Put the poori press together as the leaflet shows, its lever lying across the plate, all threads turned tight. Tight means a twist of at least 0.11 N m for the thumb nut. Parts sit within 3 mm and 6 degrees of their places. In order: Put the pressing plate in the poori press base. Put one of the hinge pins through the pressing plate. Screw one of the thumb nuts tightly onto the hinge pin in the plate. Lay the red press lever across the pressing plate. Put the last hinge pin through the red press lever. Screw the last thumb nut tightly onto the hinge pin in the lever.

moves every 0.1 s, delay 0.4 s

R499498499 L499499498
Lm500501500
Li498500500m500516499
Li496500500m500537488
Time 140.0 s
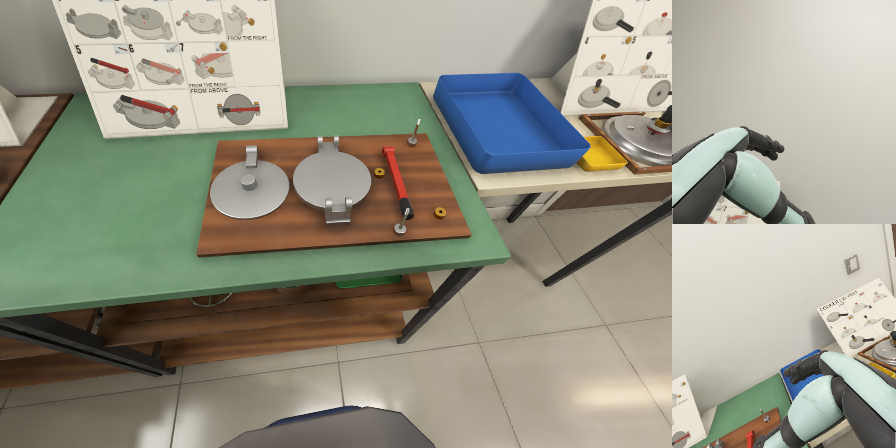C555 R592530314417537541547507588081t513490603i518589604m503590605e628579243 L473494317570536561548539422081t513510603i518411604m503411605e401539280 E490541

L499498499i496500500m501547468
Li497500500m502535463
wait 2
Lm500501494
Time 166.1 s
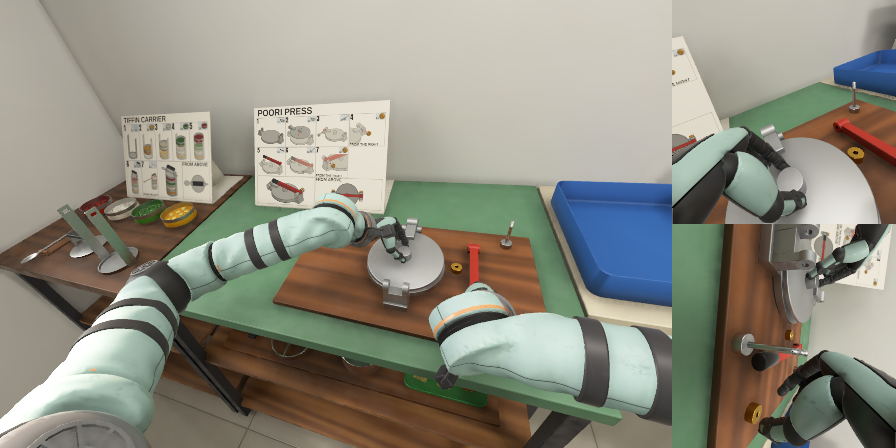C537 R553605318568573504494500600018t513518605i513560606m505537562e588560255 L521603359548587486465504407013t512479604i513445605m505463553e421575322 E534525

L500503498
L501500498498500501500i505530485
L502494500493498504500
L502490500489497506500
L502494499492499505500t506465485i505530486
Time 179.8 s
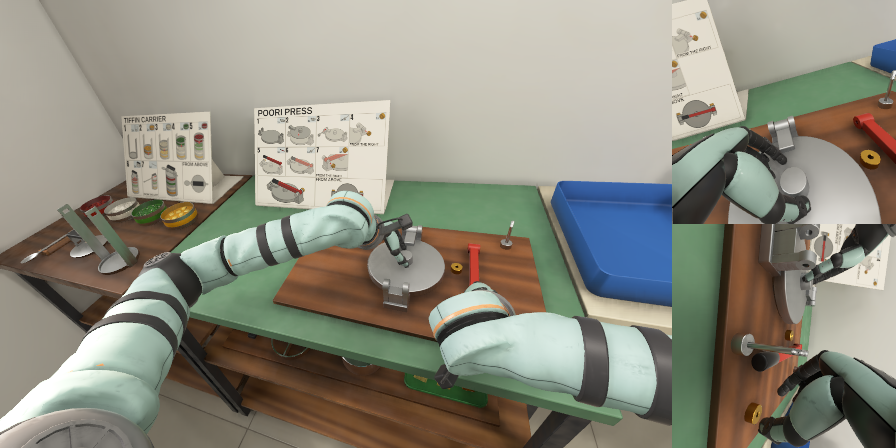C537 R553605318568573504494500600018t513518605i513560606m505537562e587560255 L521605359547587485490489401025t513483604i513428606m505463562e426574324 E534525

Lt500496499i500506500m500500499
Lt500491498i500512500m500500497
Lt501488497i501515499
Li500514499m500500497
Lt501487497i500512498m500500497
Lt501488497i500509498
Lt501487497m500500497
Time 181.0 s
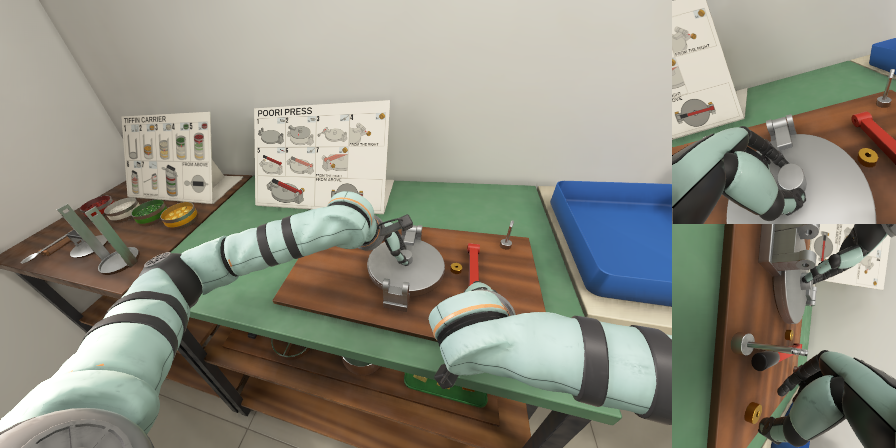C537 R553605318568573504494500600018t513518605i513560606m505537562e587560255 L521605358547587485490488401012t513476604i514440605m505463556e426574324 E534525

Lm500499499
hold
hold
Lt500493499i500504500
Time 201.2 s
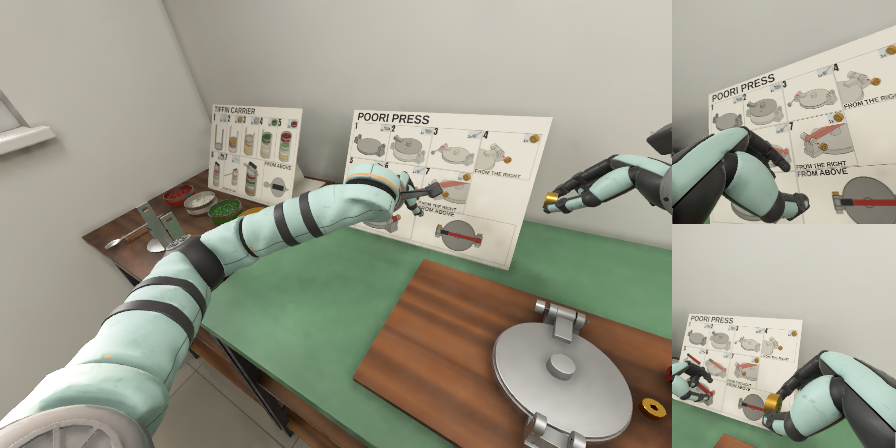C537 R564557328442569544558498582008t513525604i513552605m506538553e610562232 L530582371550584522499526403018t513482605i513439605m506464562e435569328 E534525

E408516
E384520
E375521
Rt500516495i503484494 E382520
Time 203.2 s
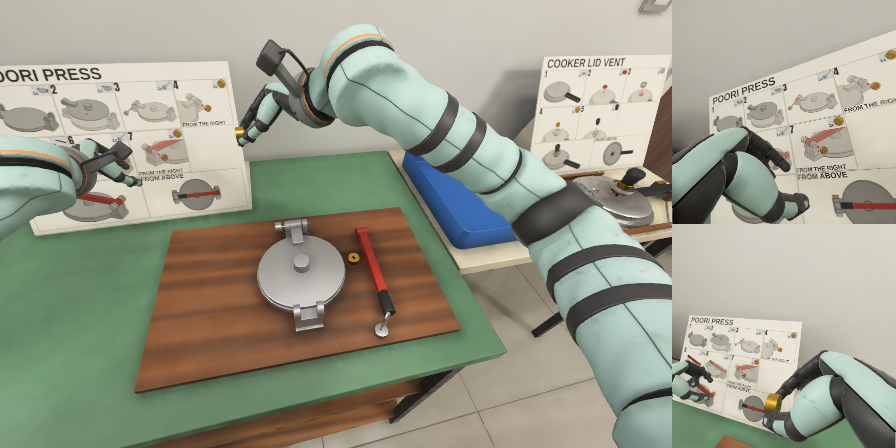C546 R470553345428568488481498598008t512525604i514552605m506538553e572557312 L416578350519584551569526433018t513482605i513439605m506464562e383568252 E487533

R500481500e498480493 L500482500e512488498
R500480499e498479493 L501480499e512488498
R501481499e498480493 L501480499e512488499
R501481499e498481493 L501481499e513489499
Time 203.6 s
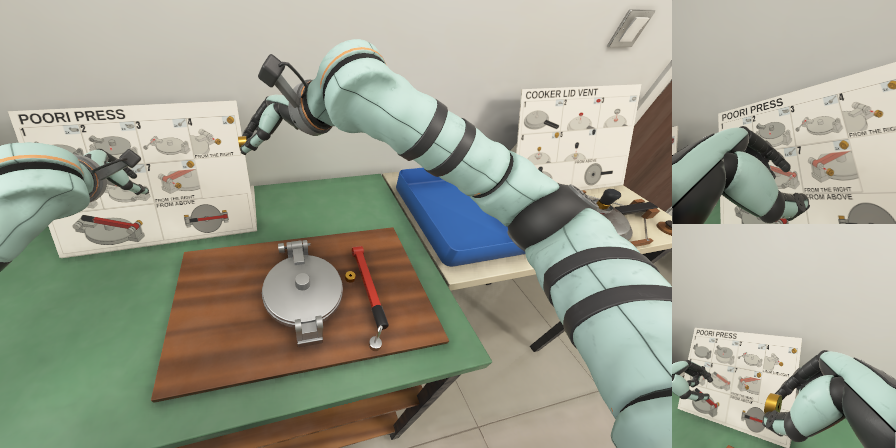C543 R469553351428569488480497598008t512525604i514552605m506538553e570556316 L414578357519583552569526433018t513482605i513439605m506464562e387576258 E487533

R501481500e497481493 L501482499e515490499
R501484500e497482493 L500485500e516491499
R500490500e498486494 L501490500e517495499
R500496500 L501496500e515504501
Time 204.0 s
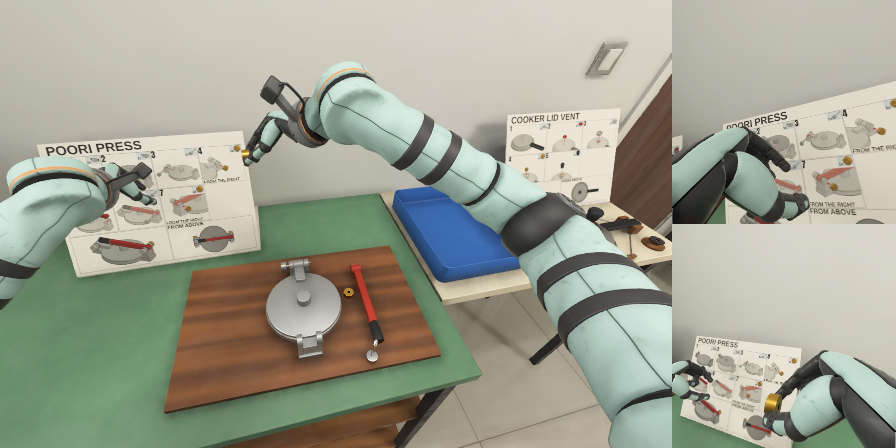C541 R467556357428569488480497598008t512525604i514552605m506538553e568558318 L413581362519583552570526433018t513482605i513439605m506464562e391581262 E487533

Le509506503
R501499500499500500500
L500497500500500500500
hold
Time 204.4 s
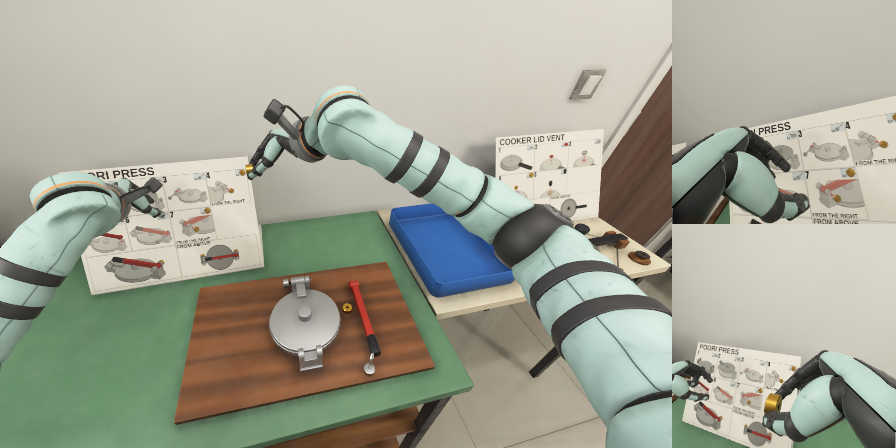C539 R466560362428569488480497598008t512525604i514552605m506538553e566560320 L411585367519583552570526433018t513482605i513439605m506464562e396588266 E487533

Rt504517495 B501499500
B507493500
B517483500
B525475501
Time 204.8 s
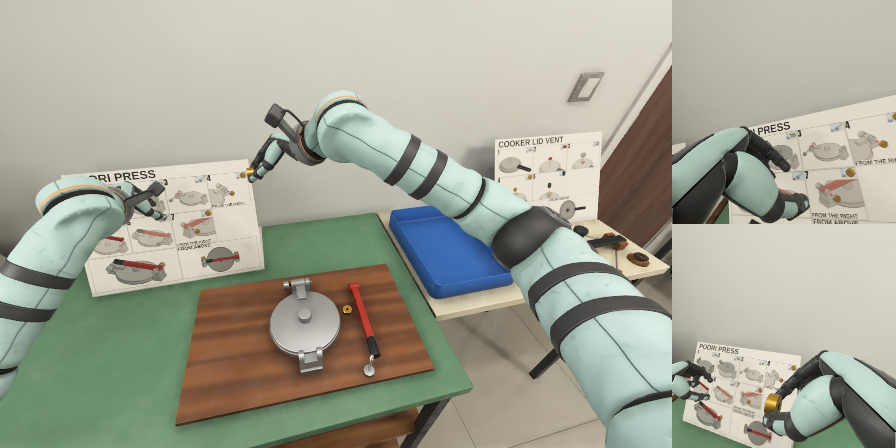C539 R466561363428569487480498598008t512525604i514552605m506538553e566560320 L411586368519584552570526433018t513482605i513439605m506464562e398590266 E487533

R506502508 L506500506499500501500 B527472501
B523476500
B513487500
R495493488t500516494
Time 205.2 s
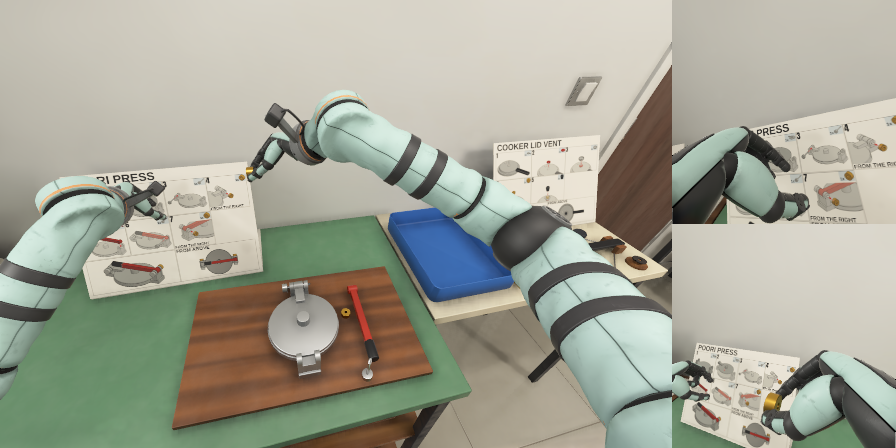C538 R466560363429569488480497598007t515525605i514552605m506538553e568560323 L411585369519583552570526433018t513482605i513439605m506464562e400590269 E487533

hold
hold
L502500502
hold
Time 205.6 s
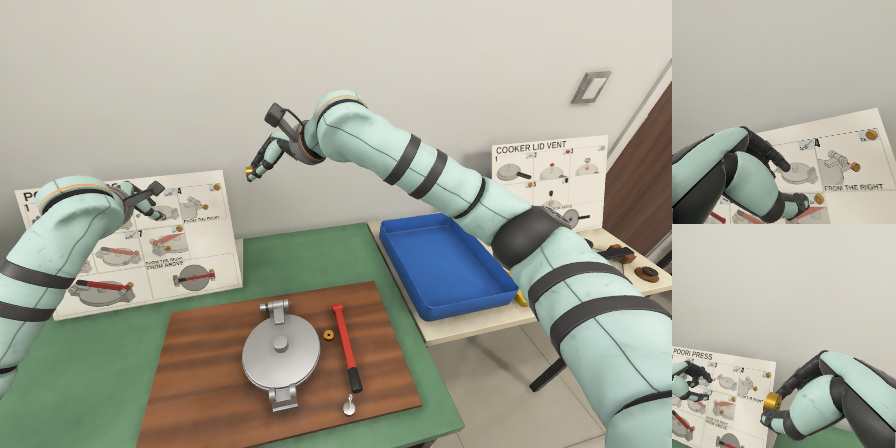C539 R465562362428568486480499598007t515525605i513552605m506538553e564560316 L411586366518584550569526433018t513482605i513439605m506464562e395590262 E487533

hold
hold
hold
hold
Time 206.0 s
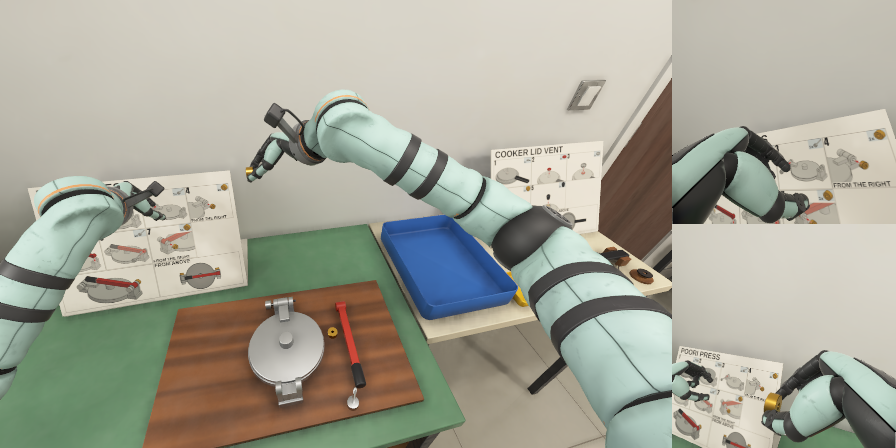C538 R466560363429569487480497598007t514525604i513552605m506538553e567560322 L411585368519583552570526433018t513482605i513439605m506464562e399590268 E487533

R493482480 L513515500493505497500
R487468464499500500500 L528533505485511494500
R485465455 L534540504482513492500
R486468450498500500500 L535543499481514491500
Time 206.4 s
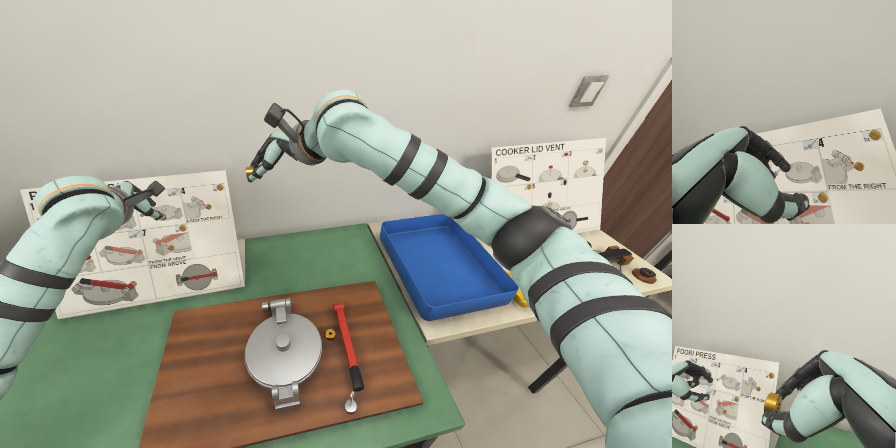C539 R465561362428568487480498598007t514525604i513552605m506538553e566560319 L411586367518584551570526433018t513482605i513439605m506464562e398590265 E487533

R487479444497500499500 L536542494480514490500
R490493442497500499500 L537541490479514489500
R498516452 L536539486479514487500
R506538465498500499500 L535537484479512486500
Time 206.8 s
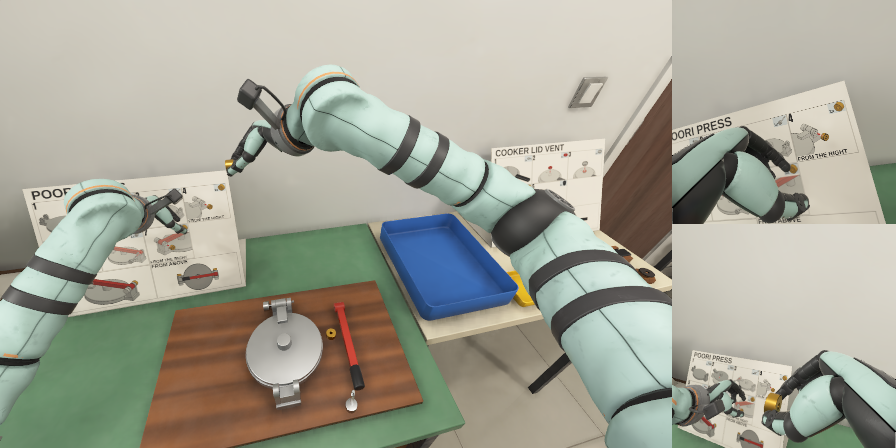C539 R461550349428568487480498598007t514525604i513552605m506538553e564553321 L421598368531590532562507421018t513482605i513439605m506464562e402590269 E487533

R512551481497500499500 L534534483479510485500
R515557494497500499500 L533531481480509484500
R517558503497500499500 L531526481483506486500
R518557509497500500500 L527521482487503488500
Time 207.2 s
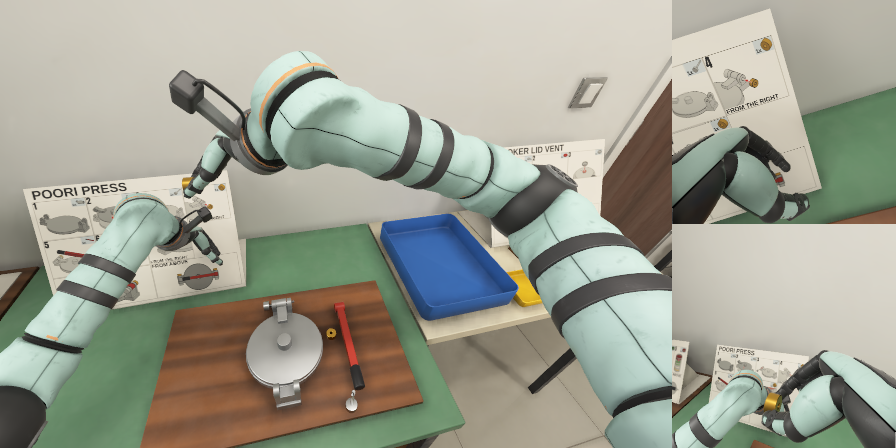C539 R457549327429568485481501598007t514525604i513552605m506538553e561547321 L438618364549587495541472413018t513482605i513439605m506464562e411591274 E487533

R519555513497500500500 L516512488493501493500
R519554515498500499500
R518554519498500499500
R518553522498500499500
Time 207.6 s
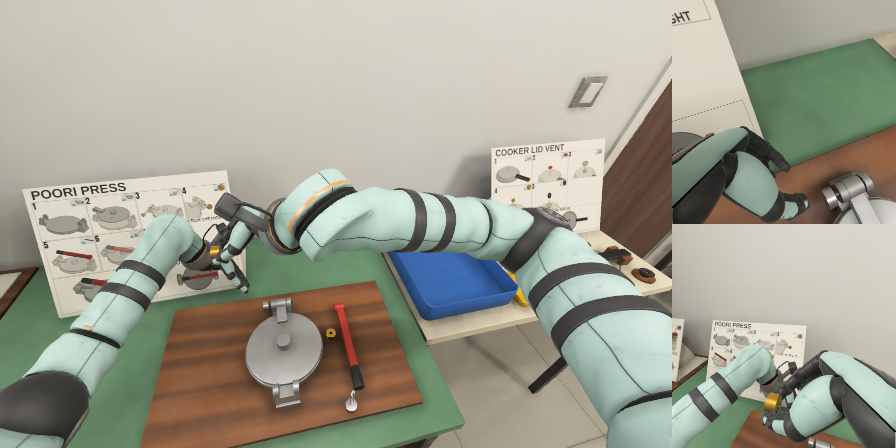C539 R462573323429569483482506598007t514525604i513552605m506538553e568563319 L453632355565567464520440423018t513482605i513439605m506464562e420592278 E487533

R519552524498501499500
R519551525498501500500 L500498499
R519550526498501500500
R518547527498501500500e503507495
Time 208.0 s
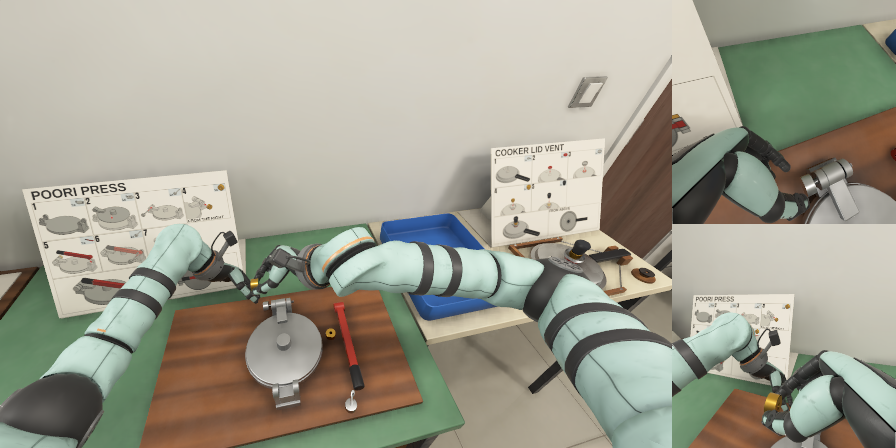C539 R470598330430568480482510598007t513525604i513552605m506538553e579579312 L457635352568561459515434427018t513482605i513439605m506464562e422593278 E487533

R515540524
R512531521
R508522515
R505514510
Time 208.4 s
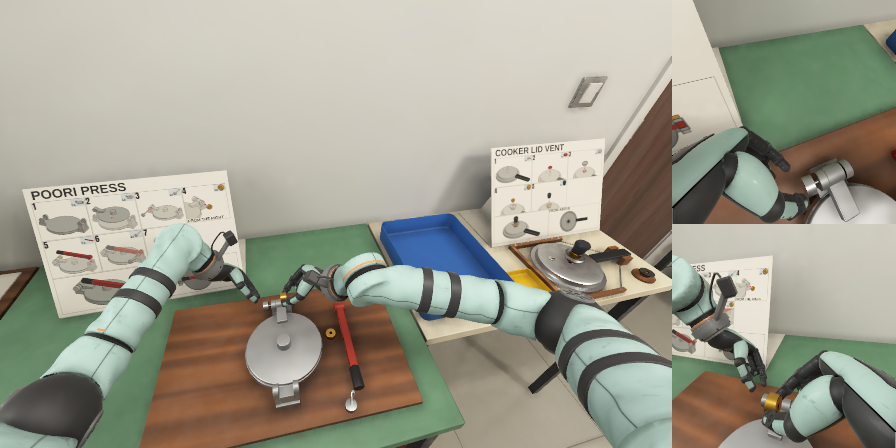C539 R479622342430568478482513598007t513525604i513552605m506538553e585588306 L457635352568561460515434427018t513482605i513439605m506464562e422593278 E487533

R502506505
R500501501500500499500
hold
hold
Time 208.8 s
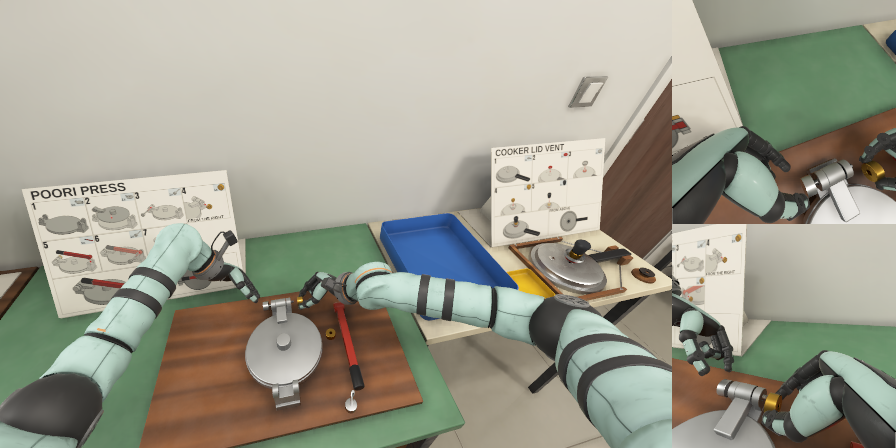C539 R484637351430567477482514597007t513525604i513552605m506538553e584589305 L457635352568561460515434427018t513482605i513439605m506464562e422593278 E487533

R500497499
hold
hold
L499498498
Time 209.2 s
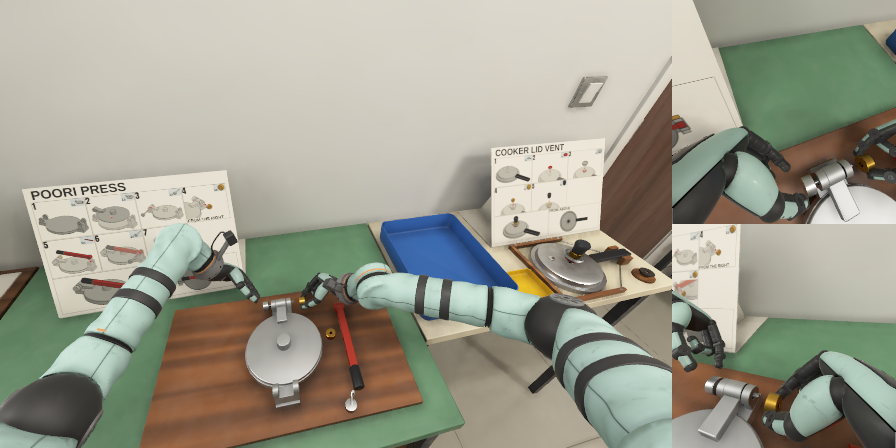C539 R485640353430568477483515597007t513525604i513552605m506538553e583589306 L457635352568561460515434427018t513482605i513439605m506464562e422593278 E487533

hold
hold
hold
Le497494503
Le490488504
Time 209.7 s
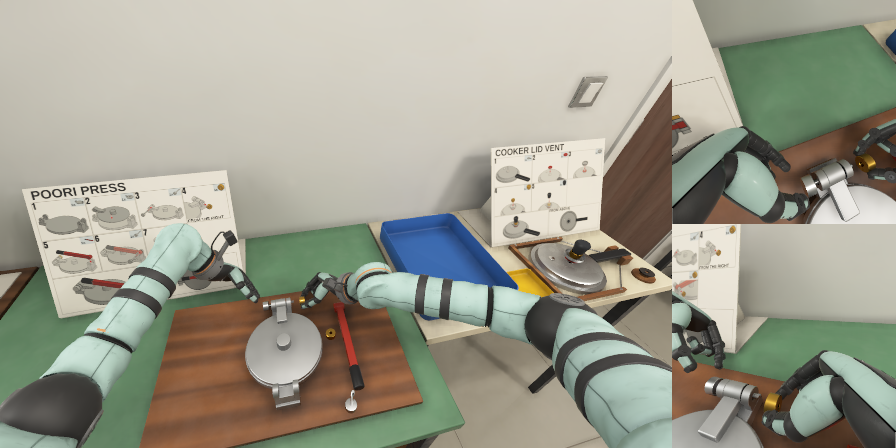C539 R485640353430568477483515597007t513525604i513552605m506538553e583589306 L457635352568561459515434427018t513482605i513439605m506464562e422593278 E487533

Le486485505
Le486483505
L500498499e487482506
Le490480507
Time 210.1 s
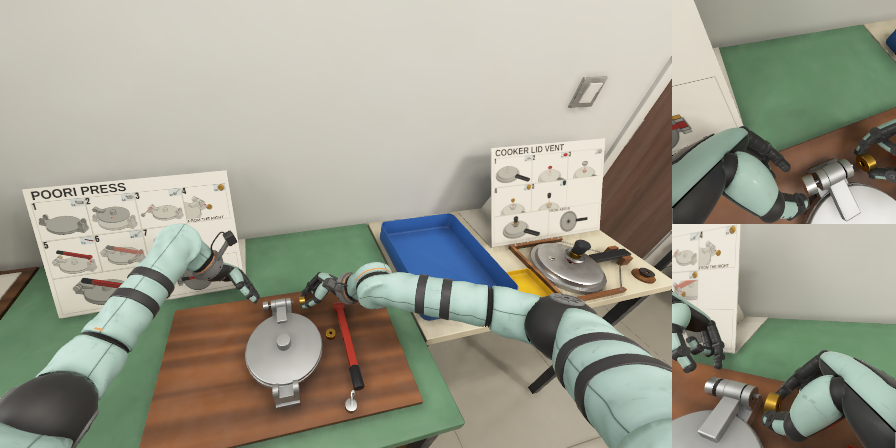C539 R485640353430568477483515597007t513525604i513552605m506538553e583589306 L457635352568561459515434427018t513482605i513439605m506464562e421593278 E487533

Le492480507
Le494480507
L499498498e497485506
Le501493503
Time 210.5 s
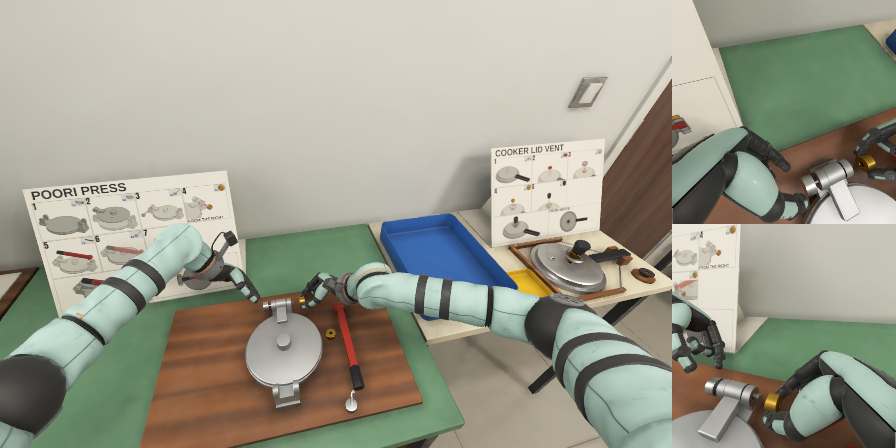C539 R485640353430568477483515597007t513525604i513552605m506538553e583589306 L457635352568561459515434427018t513482605i513439605m506464562e414586279 E487533

hold
hold
hold
L506504496500501500500i500501500
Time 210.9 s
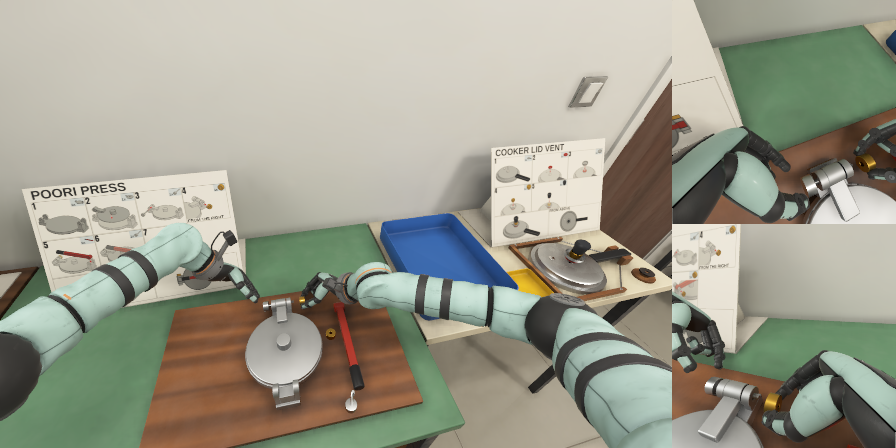C539 R485639353430568477483515597007t513525604i513552605m506538553e583589306 L457635352568561460515434427018t513482605i513439605m506464562e410578281 E487533

L512510494t500498500i500502500
L513510493t500495499i500504499
L510507493t500499500i500501500
L505503495
hold
